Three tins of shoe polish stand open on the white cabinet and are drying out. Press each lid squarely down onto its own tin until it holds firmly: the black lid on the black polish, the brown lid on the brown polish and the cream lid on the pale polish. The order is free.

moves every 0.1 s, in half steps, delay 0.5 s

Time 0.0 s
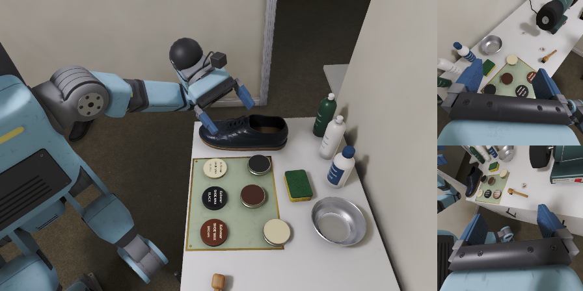C550 R439623242571547553541534415094e336672210 L502614364556552436419518443094e466671452

hold
R500496500 L500496500
R500486500e500486500 L500486500e500486500
R500470500e500470500 L500472500e498472500
R498458500e500460500 L500458500e500460500
R498450500e504454498 L500450500e506450502
R500452500e504454498 L500450500e506450502
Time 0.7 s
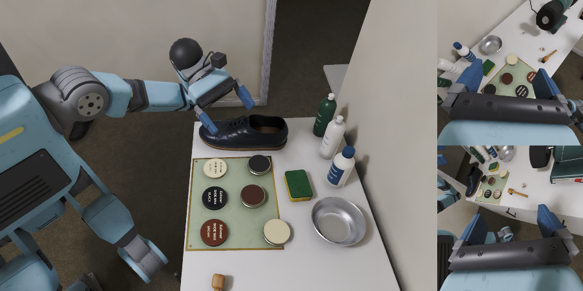C550 R439623242571547553541534415094e336672210 L502614364556552436419518443094e466671452

R502458500e500458500 L500458500e502458500
R500458500e500458500 L500458500e500460500
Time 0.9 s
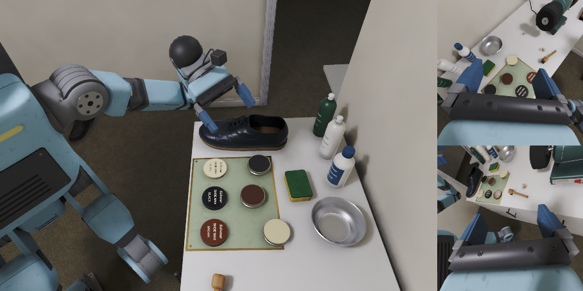C550 R439619242571547553541534415094e336669210 L502611364556552436419518443094e466668452

R500458500e500458500 L500458500e500460500
R500460500e498460500 L500460500e498460500
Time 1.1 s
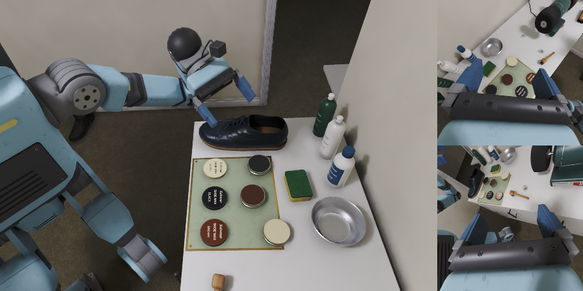C550 R439614242571547553541534415094e336664210 L502605364556552436419518443094e467662452

R500462500e498460500 L500462500e498460500
R500462500e500460500 L500460500e500460500
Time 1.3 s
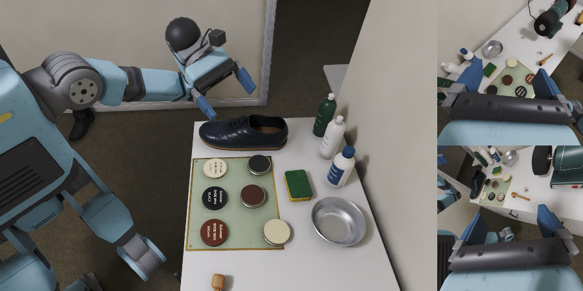C550 R439609242571547553541534415094e337659210 L502600364556552436419518443094e467657452

R500460500e500460500 L500460500e500460500
R500460500e500460500 L500460500e498462500
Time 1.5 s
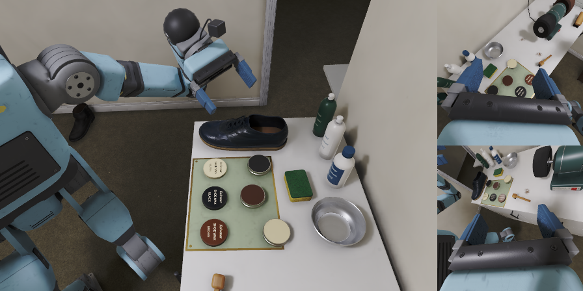C550 R439604242571547553541534415094e337654210 L502595364556552436419518443094e468652452

R500466500e496464502 L500468500e492468498
R500480500e494476504 L498480500e490480499
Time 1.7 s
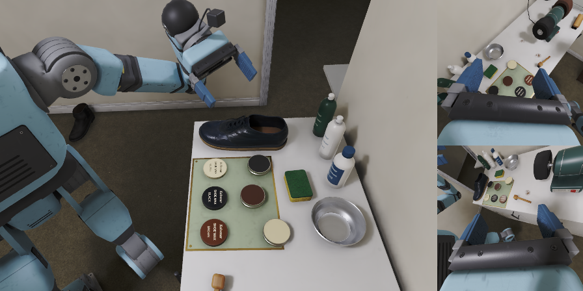C550 R439600242571547553541534415094e337650210 L502591364556552436419518443094e467648452

hold
hold
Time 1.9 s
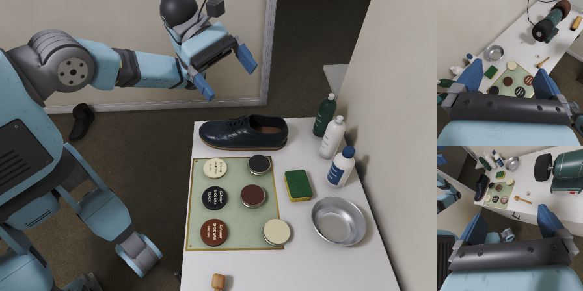C550 R439595242571547553541534415094e337645210 L502587364556552436419518443094e467643452

hold
L502498500
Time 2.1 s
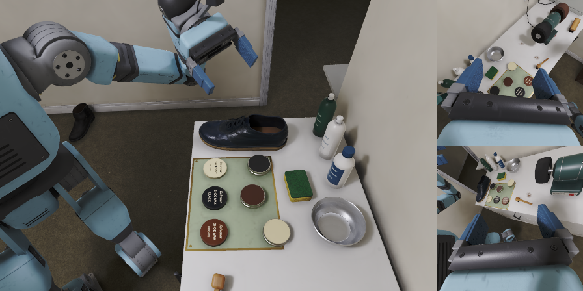C550 R439591242571547553541534415094e336641210 L502583364556552436419518443094e467640452

hold
L500504498
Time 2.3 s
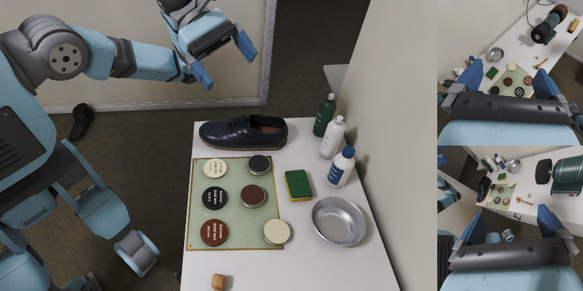C550 R439590242571547553541534415094e336640210 L502582364556552436419518444094e466639452

L503522488502498504500
L509544475504494508500
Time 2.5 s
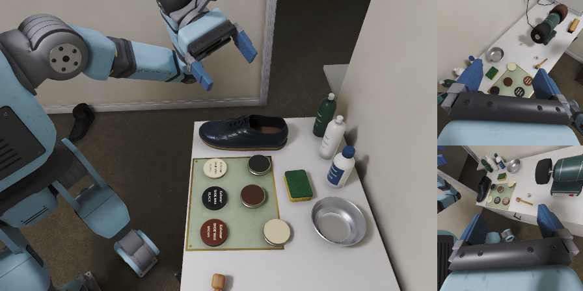C550 R439591242571547553541534415094e336640210 L502582364556552436419518443094e466639452

L512566463509492512500
L511582457509492515500
L513592453509490517500
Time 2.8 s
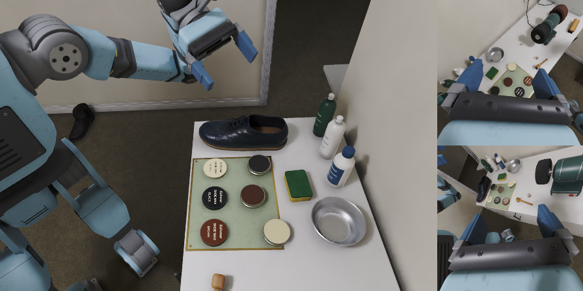C550 R439590242571547553541534415094e336640210 L502582364556552436419518443094e466639452

L513598449511490517500
L511598449511490517500
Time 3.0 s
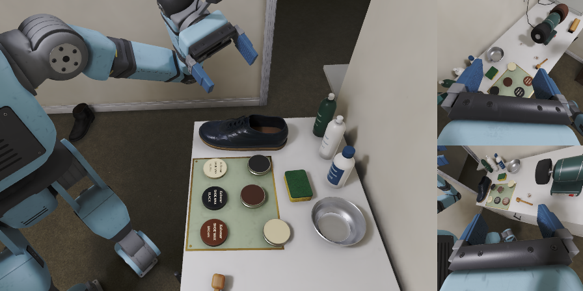C550 R439590242571547553541534415094e336640210 L503585362556554437420517443094e465639452

L503598452511490517500
L491600456511490517500
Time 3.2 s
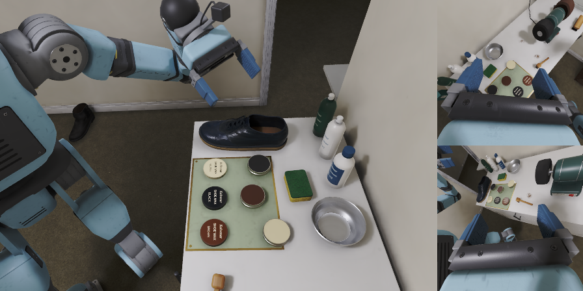C550 R439590242571547553541534415094e336640210 L504593358555559441421515441094e465639453

L478600461509490517500
L464598468509490517500
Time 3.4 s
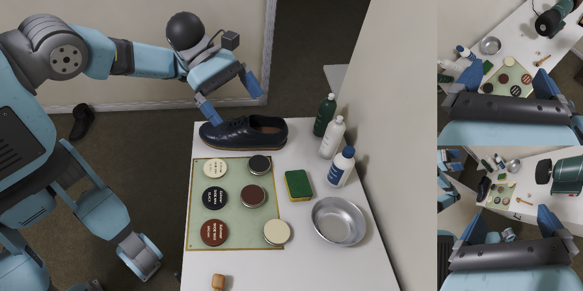C550 R439590242571547553541534415094e336640210 L505604352554565446422512438094e466638453

L452594475511490517500
L441592480511490517500
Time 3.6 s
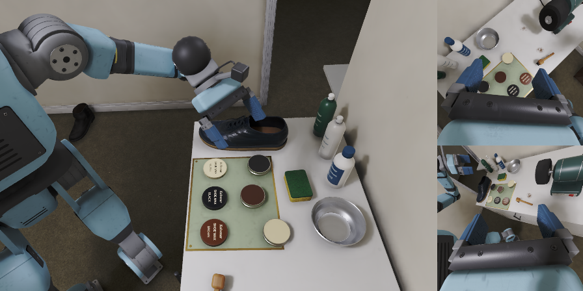C550 R439590242571547553541534415094e336640210 L507615347551570450424510435094e467638451

L437590484511490517500e467548476
L441590486511490517500
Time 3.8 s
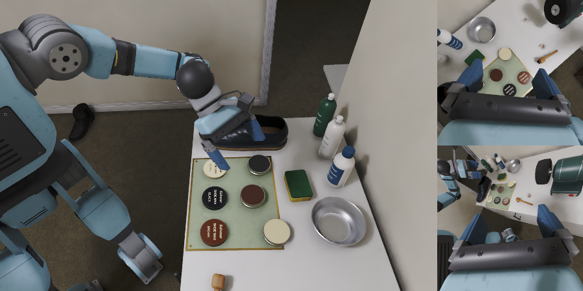C550 R439590242571547553541534415094e336640210 L505626342548575456426507433094e468640449

L451594485509490517500
L465596484509490517500
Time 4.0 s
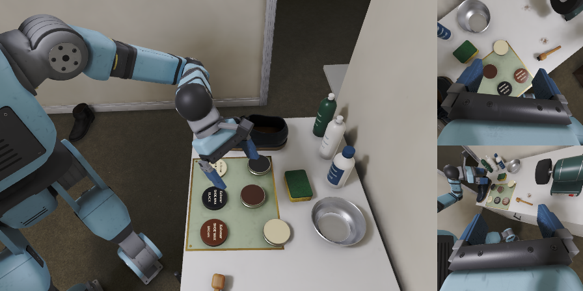C550 R439590242571547553541534415094e336640210 L501637339545580460429505430094e466644446

L481594485509490515500
L495586486509492513500
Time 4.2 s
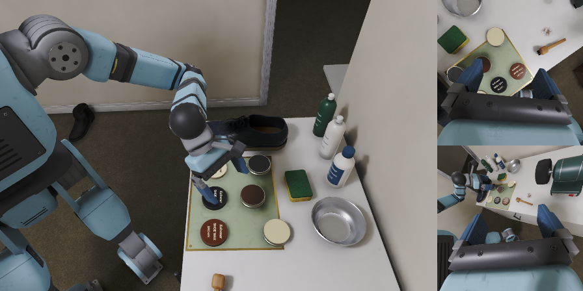C550 R439590242571547553541534415094e336640210 L494647337541584466431504427094e462649443

L503572488507494514500
L507552490505496510500
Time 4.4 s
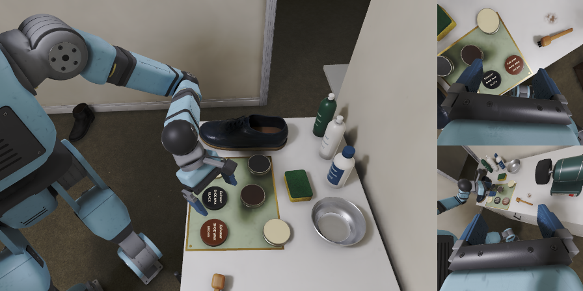C550 R439590242571547553541534415094e336640210 L488658335537588471434502425094e458654441

L508532494504496506500
L504514498502498502500
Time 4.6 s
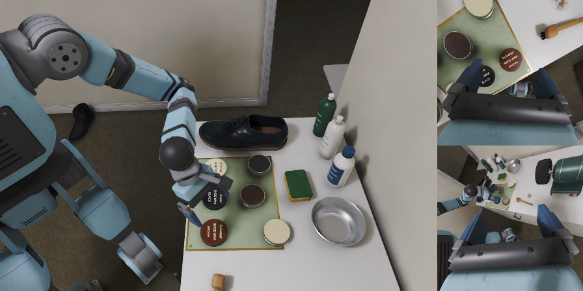C550 R439590242571547553541534415094e336640210 L484668334532591475437501422094e455658439

hold
hold
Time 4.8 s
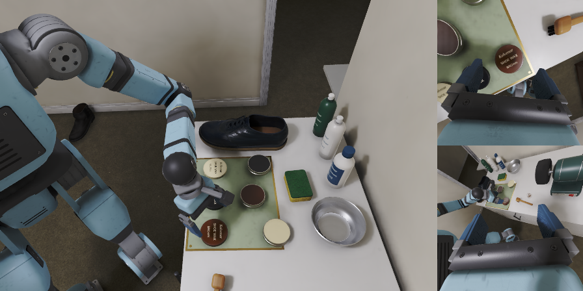C550 R439590242571547553541534415094e336640210 L484678332528594479439501421094e454660436

L504520498
L510540495
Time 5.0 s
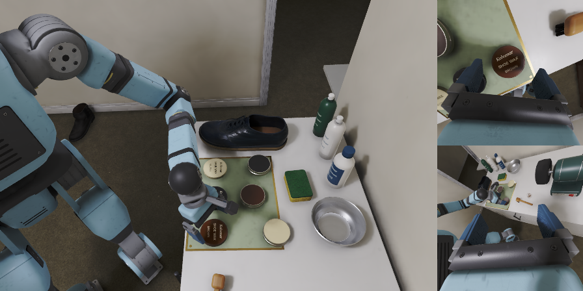C550 R439590242571547553541534415094e336640210 L485683331525595481440500420094e453661435

L510540495
L506528498500500500472e488508497
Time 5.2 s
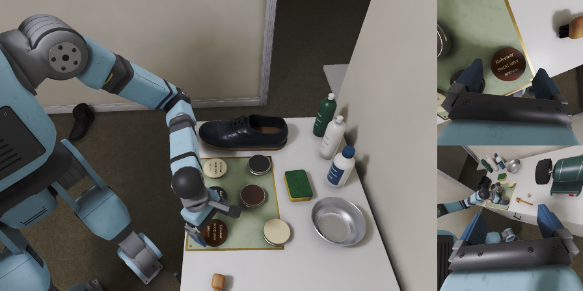C550 R439590242571547553541534415094e336640210 L485684331525595482441500419094e453661435

L504516498
L502508498
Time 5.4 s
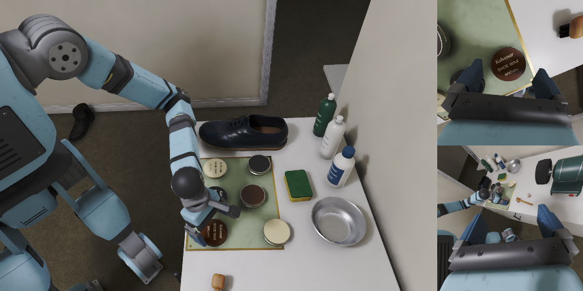C550 R439590242571547553541534415094e336640210 L485684331525595482441500419094e453661435

hold
hold
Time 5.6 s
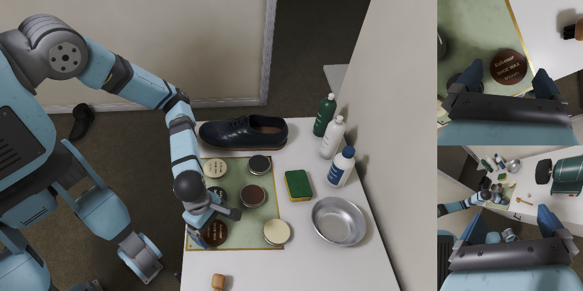C550 R439590242571547553541534415094e336640210 L487689330525595482441500419094e452662435

L500500500
hold
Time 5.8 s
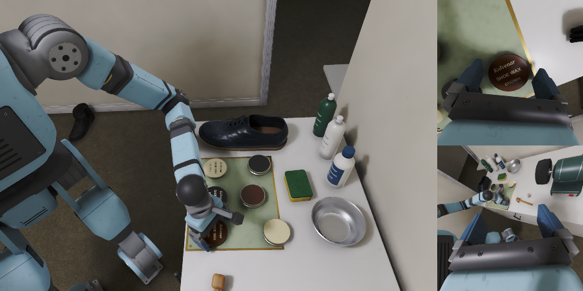C550 R439590242571547553541534415094e336640210 L487692330525595482441500419094e451663434

hold
L500472500500492500500
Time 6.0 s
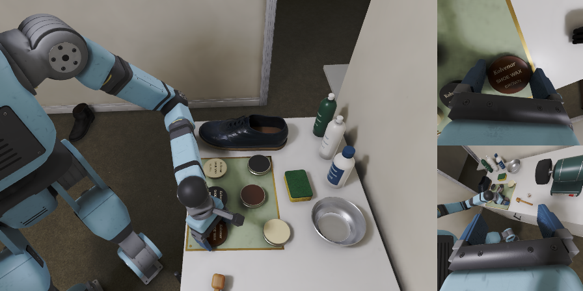C550 R439590242571547553541534415094e336640210 L487692330525595482441500419077e451663434

L504446506500484502500
L521436521500476502500e539474508
L542442540502470502500e562446528
L563462556502468502500e553438543
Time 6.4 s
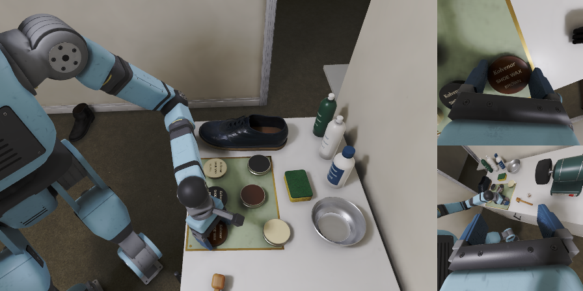C550 R439590242571547553541534415094e336640210 L487692330525595482441500419077e451663434

L576486568502470504500
L581498573502478506500
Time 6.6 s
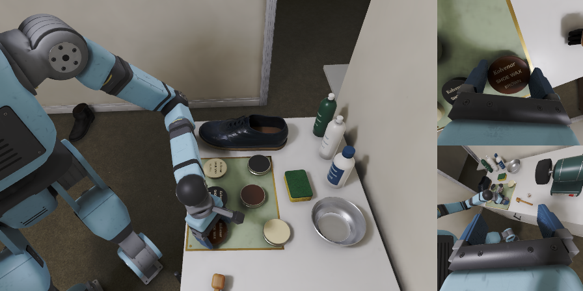C550 R439590242571547553541534415094e336640210 L488686330526595483446500416077e452663433

L579504573505486510500
L572512566505494512500
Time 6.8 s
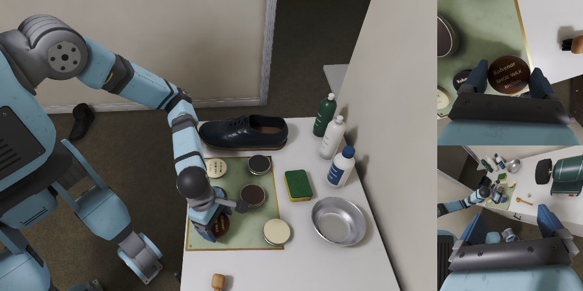C550 R439590242571547553541534415094e336640210 L492680335527595487456500410077e458657436

L561520556503498510500
L536528534502500508500
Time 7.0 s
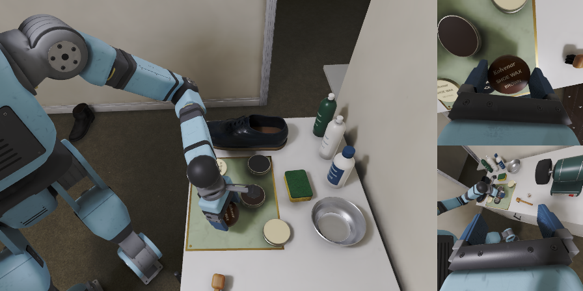C550 R439590242571547553541534415094e336640210 L500678342527596491466500406077e462652441

L513530513502500506500
L502518502
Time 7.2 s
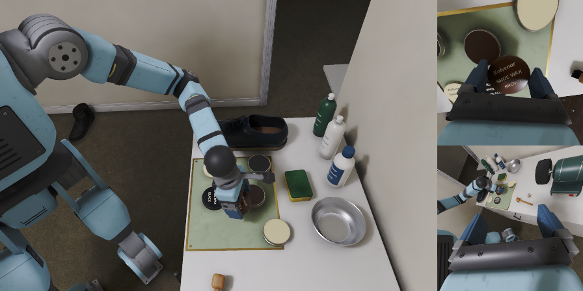C550 R439590242571547553541534415094e336640210 L509678350524597493472500404077e463647445

L500506500
L500500500
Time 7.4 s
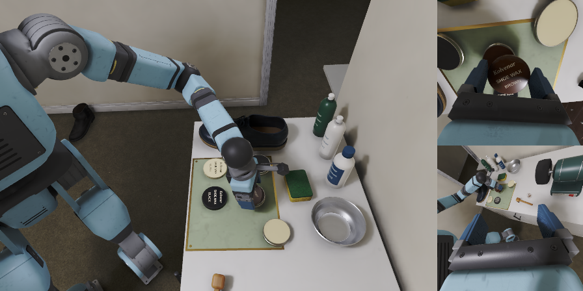C550 R439590242571547553541534415094e336640210 L515680355520598494472500404077e463646447

hold
L500500500
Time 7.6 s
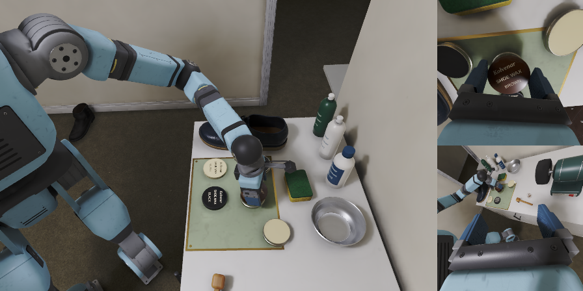C550 R439590242571547553541534415094e336640210 L518684358517598495472500404077e463644448

L500508500
L498514500
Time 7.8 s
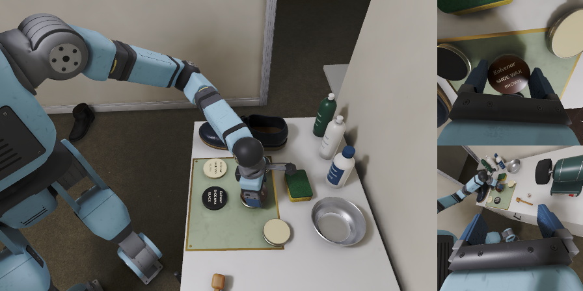C550 R439590242571547553541534415094e336640210 L518685358517598495472500404077e463644448

L498512500
L496508500500500498500
L494504500
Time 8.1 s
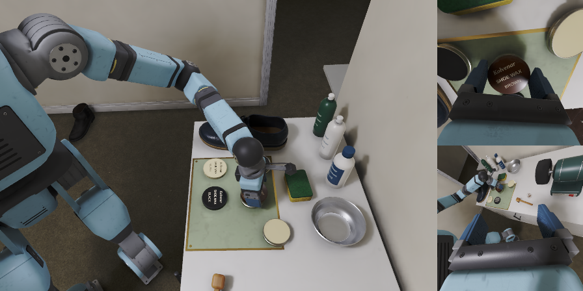C550 R439590242571547553541534415094e336640210 L518685358517598495472500404077e463644448

L492502500498500496500
L494502502495500490500
